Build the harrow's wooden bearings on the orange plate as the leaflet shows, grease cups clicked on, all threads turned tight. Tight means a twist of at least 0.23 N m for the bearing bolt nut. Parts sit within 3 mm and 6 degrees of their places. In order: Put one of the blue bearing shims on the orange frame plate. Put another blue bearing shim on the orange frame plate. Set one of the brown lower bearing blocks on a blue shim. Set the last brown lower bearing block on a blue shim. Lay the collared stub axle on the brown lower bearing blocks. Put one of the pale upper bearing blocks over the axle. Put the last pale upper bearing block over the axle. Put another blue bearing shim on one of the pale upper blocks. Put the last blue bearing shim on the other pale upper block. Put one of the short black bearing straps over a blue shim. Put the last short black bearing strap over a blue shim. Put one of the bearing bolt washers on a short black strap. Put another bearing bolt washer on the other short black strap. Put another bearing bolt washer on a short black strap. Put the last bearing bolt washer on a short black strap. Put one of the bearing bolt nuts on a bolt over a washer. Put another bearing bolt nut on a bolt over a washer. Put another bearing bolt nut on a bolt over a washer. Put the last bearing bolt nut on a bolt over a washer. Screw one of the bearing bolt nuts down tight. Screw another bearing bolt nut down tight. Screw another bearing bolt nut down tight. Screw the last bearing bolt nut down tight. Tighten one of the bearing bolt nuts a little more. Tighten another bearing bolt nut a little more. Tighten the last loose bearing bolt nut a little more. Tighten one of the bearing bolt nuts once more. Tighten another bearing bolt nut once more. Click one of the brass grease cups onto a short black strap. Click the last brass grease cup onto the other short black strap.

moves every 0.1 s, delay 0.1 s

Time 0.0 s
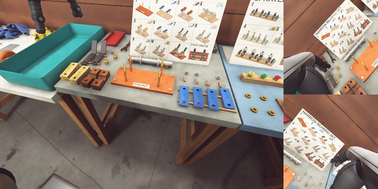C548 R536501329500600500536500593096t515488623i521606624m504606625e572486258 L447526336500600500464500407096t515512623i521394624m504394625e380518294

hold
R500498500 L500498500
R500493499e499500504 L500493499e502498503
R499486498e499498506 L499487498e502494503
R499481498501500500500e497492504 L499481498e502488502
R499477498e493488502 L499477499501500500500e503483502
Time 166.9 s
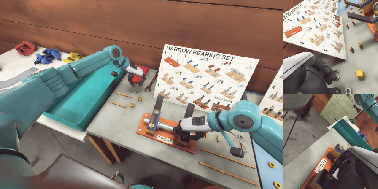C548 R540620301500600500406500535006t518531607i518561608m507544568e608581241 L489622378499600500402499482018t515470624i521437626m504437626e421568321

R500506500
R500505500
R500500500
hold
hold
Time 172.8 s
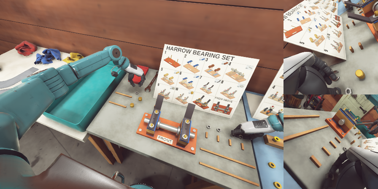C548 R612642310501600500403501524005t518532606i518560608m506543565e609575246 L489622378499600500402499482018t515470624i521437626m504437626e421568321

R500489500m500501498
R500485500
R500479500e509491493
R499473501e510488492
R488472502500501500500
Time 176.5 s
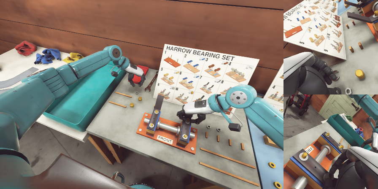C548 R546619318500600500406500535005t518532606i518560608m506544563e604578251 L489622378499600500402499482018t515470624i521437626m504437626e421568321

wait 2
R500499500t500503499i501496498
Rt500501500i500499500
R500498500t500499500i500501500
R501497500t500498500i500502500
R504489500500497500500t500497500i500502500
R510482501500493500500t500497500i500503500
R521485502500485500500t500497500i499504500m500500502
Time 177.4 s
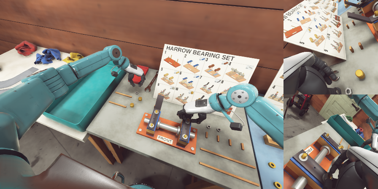C548 R547617318500600500406500533008t518531606i518562608m506544563e604577251 L489622378499600500402499482018t515470624i521437626m504437626e421568321

R530493503500477500500m500499506
R534501504500474500500m500500506
R535509504499473500500m500500506
R535520503499473500500m500500506
R534529503500473500500
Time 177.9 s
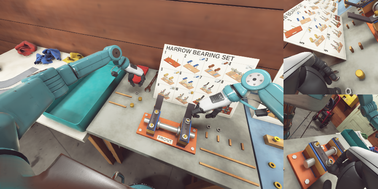C548 R560614320500600500400500500013t518528606i517566608m506544569e603571257 L489622378499600500402499482018t515470624i521437626m504437626e421568321

R531530503500476499500
R527527502500479499500
R520521502501484499500
R514516502501489499500
R508509501500494498500
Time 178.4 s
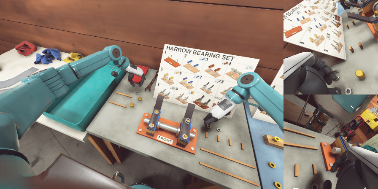C548 R577628321498600500410499456013t518528606i517566608m506544574e594569267 L489622378499600500402499482018t515470624i521437626m504437626e421568321

hold
hold
hold
R500507501
R499514502500499500500
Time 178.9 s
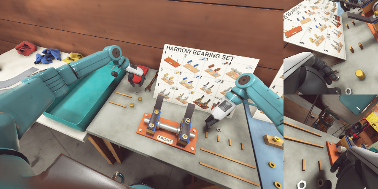C548 R579631322500600500413500451013t518528606i517566608m506544574e591568270 L489622378499600500402499482018t515470624i521437626m504437626e421568321

R498521502
R499523501
R500520500501500499500
R500512500
R500506500
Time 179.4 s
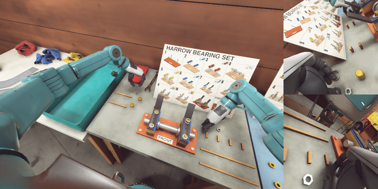C548 R578640322500600500413500451013t518528606i517566608m506544574e582569274 L489622378499600500402499482018t515470624i521437626m504437626e421568321

hold
hold
hold
Rt500503500i501497500
Rt500505500i501495500e492496506
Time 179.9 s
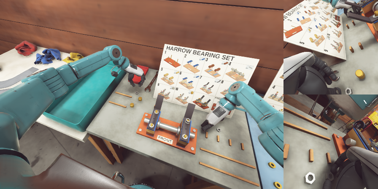C548 R578642322501600501413501451012t518528606i517566608m506544574e580569275 L489622378499600500402499482018t515470624i521437626m504437626e421568321

Ri501495500
Ri500495500
Ri500495500
Rt500498499i500498499
Rt500501498i501497497m500500498
Rt500504497i501495496m500500497
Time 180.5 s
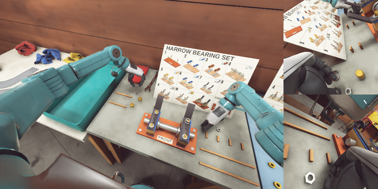C548 R578642322501600500413501450006t518531607i518560609m507544574e578568277 L489622378499600500402499482018t515470624i521437626m504437626e421568321

Rm500500497
Rt500506498i501494498m500500497
Rm500500497
Rm500500497
Ri501493497m500500497
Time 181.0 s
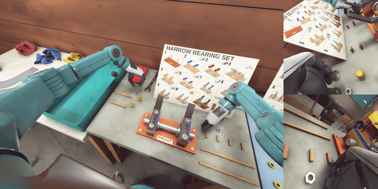C548 R578642322501600500413501451005t518532606i518560608m507544569e578568276 L489622378499600500402499482018t515470624i521437626m504437626e421568321

hold
Rm500500497
hold
R500497500m500500497e509502497
R500492500e519505491
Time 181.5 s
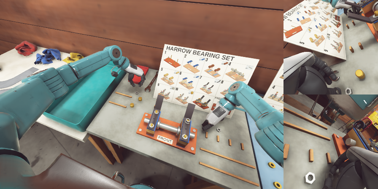C548 R578642322501600500413501451005t518532606i518560608m507544566e578568276 L489622378499600500402499482018t515470624i521437626m504437626e421568321

R501487499e523505488
R500482500m500501499e521501489
R500476500e520497491
R497471500500501500500e520496491
R488465502500505501500e519496490
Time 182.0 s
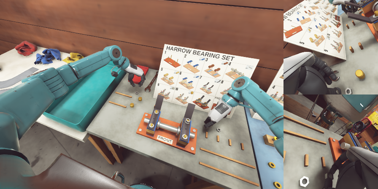C548 R578634322501600500413501450005t518532606i518560608m507545563e589568271 L489622378499600500402499482018t515470624i521437626m504437626e421568321

R478461503499509501500e516496491
R470461504499511501500e511496493
R466464504500513500500
R462468505500515500500
R460473505500516501500
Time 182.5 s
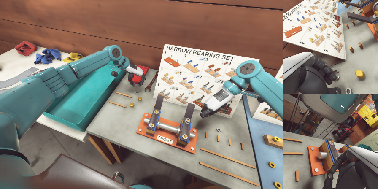C548 R566614324501600501406501465005t518532606i518560608m507545563e596566267 L489622378499600500402499482018t515470624i521437626m504437626e421568321

R455483506500517501500
R452495507499519501500
R451504507500519501500
R451510507500519501500e488511502
R451513506500519501500
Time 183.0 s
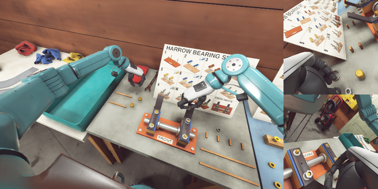C548 R542607327501600500400501496005t518532606i518560608m507545563e593569267 L489622378499600500402499482018t515470624i521437626m504437626e421568321

R452514506500518501500
R456514506501517501500
R463512506501515500500
R472509504500511500500
R481506503500508500500
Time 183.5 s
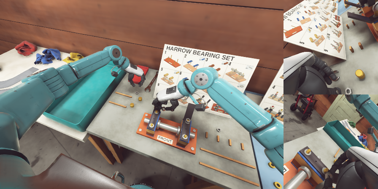C548 R519614330500600500404500528005t518532606i518560608m507545563e584575270 L489622378499600500402499482018t515470624i521437626m504437626e421568321

R490504501
hold
hold
hold
R500501501
R499503501501500500500
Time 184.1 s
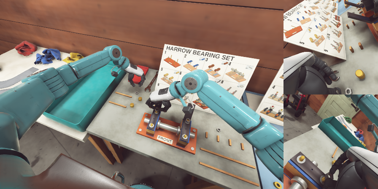C548 R513616331500600500406500535005t518532606i518560608m507545563e581576270 L489622378499600500402499482018t515470624i521437626m504437626e421568321

R499505500
R500505500
R501505500
R500505500
R500505500
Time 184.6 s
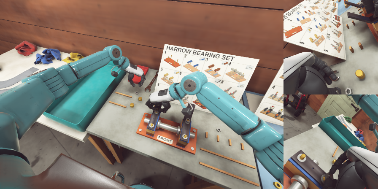C548 R513618331500600500406500535005t518532606i518560608m507545563e581577270 L489622378499600500402499482018t515470624i521437626m504437626e421568321

R500505500
R500504500
R500500500
hold
hold
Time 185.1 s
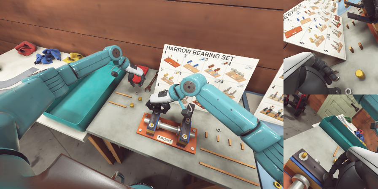C548 R513619331500600501406500535005t518532606i518560608m507545563e581578270 L489622378499600500402499482018t515470624i521437626m504437626e421568321

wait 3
Li500499500
Lt499507502i499490502m500505497
Lt499522503i497475502m501518479
Lt500534501i496468500m502520463
Lt501534497i495470497m501512459
Lt501523496i498480496
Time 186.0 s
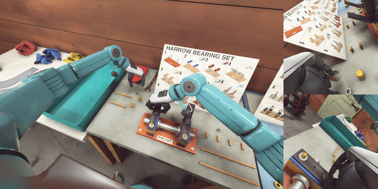C548 R513619331500600500406500535005t518532606i518560608m507545563e581578270 L489622378499600500402499482040t515489627i519414628m505454606e421568321

Lt500512497i498490497m501501487
Lm501501494
Lm500500495
hold
Rt500503499i501496498 L500506500t500496501i500505501
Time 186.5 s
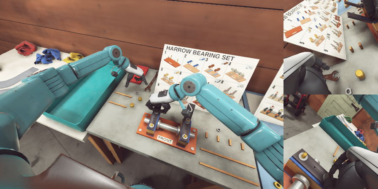C548 R513619331500600500406500535005t518532606i518560608m507545563e581578270 L489622378499600500402499482071t515512623i515396624m506457576e421568321

R499499501t500501500i500499500 L500522500t500490501i500511501
Rt500499500i500501500 L500529500500500499500t500488501i500512500
R500498500t500498500i500502500 L500519500t500488500
R501493500t500497500i500503500 Lt500489495i500508491
R505482499t500497500i500503500 Lt500488488i500511484
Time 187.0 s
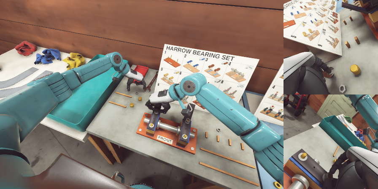C548 R513619331500600500406500535006t518531607i518561609m507545563e581578270 L489630378500600500402500482054t515502624i515409626m506456574e423572320

R516476497t499497500i499505500m500499504 L500500500t501488484i501511484
R538481494500498500500m500499506 Lt501491487i501509490
R556490491499496500500m500500506 Lt501489492i501510496
R563494489499496500500m500500506 Lt501490497i501509499
R563496489499496500500i500500499m500500506 Lt500494499
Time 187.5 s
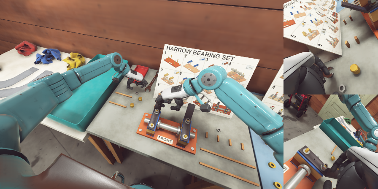C548 R528610329500600501405500532013t517527607i517567608m507544568e591574266 L489631378500600500402500482026t516483608i516426608m506456574e423572320

R562497489499495500500 Lt500497500i500504500
R562502489499495500500 Lt500500499i500503500
R561511489500496500500
R557521490500497500500 Lt500497500
R553531491499497500500
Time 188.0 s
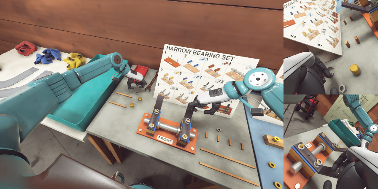C548 R561611323500600500403499524013t517527607i517567607m507544574e606572253 L489631378500600500402500482016t517476606i517433608m506456574e423572320

R549536492499497499500 Lt500498500
R543534493500497499500 Lt501496498i501506498m500500498
R536528494500497499500e502500497 Lt500499500i500501500m501500500
R526521495 Li500499500
R517513497 Lt500500501m500500501
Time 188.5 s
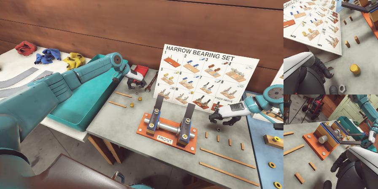C548 R585627319499600500402499519013t517527607i517567607m507544574e609574248 L489631378500600500402500482010t517472605i518437607m506457573e423572320

R507506498
hold
R500500500
hold
R500503501i500499500
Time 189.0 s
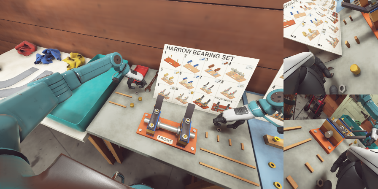C548 R590631318500600500402500519013t517527607i517567607m507544574e609574248 L489630378500600500402500482012t517472606i517434608m506457574e423572320

R500509501
R500516501
R500522501
R500523501
R500518501
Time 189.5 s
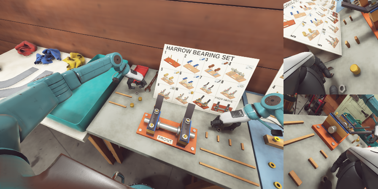C548 R590638318500600499402500519013t517527607i517566607m507544574e606576249 L489631378500600500402500482012t517472606i517434608m506457574e423572320

R500511500
hold
hold
hold
Rt500505500i500496500
hold
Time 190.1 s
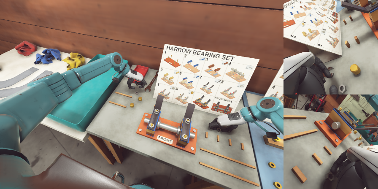C548 R590642318500600500402500519013t517527607i517566607m507544574e604578250 L489631378500600500402500482012t517472606i517434608m506457574e423572320

Ri500495500
Ri501495500
Rt500502500
Rt500499499i500499499
Rt501502498i500498498m500500498
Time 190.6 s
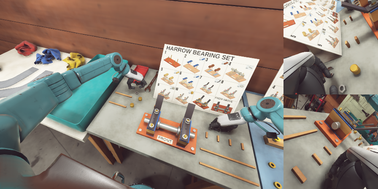C548 R590642318500600500402500519006t517532607i518560608m507544574e604578250 L489631378500600500402500482012t517472606i517434608m506457574e423572320

Rt501504497i501495497m500500497
Ri501496498m500500497
Rt500506498i501494498m500500497
Ri501493498m500500497
Rm500500497
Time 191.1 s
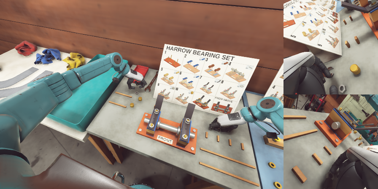C548 R590642318500600500402500519005t518532606i518560608m507544570e604578250 L489631378500600500402500482012t517472606i517434608m506457574e423572320

Ri501493497m500500497
hold
Rm500500497
R500498501
R500495500m500500497
R500490500
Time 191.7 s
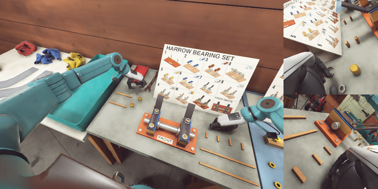C548 R590642318500600500402500519005t518532606i518560608m507544565e604578250 L489631378500600500402500482012t517472606i517434608m506457574e423572320

R500485500
R500480500m500501499
R499475500
R493472498500501500500
R478472493500502500500
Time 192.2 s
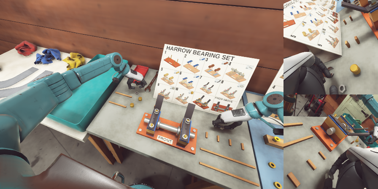C548 R590633318500600500402500519005t518532606i518560608m507545563e608575248 L489631378500600500402500482012t517472606i517434608m506457574e423572320

R464475488500503500500e511497483
R457480486500504501500
R454484485500505501500
R453486484500505501500
R453487484500504501500
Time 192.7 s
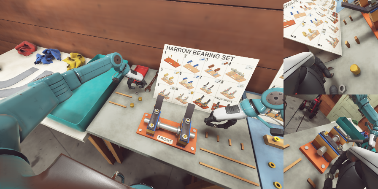C548 R572621313501600500403501525005t518532606i518560608m507545563e612575241 L489631378500600500402500482012t517472606i517434608m506457574e423572320

R453489484500504501500
R454491485500505501500
R458494486500504501500
R465497489499503501500
R474501492499502500500
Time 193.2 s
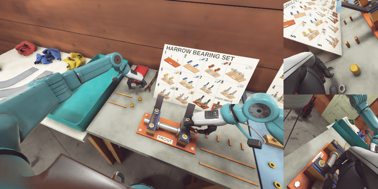C548 R548615304500600501405500533005t518532606i518560608m507545563e610578241 L489631378500600500402500482012t517472606i517434608m506457574e423572320

R484503494500502500500
R492501497
R498500499500500501500
hold
hold
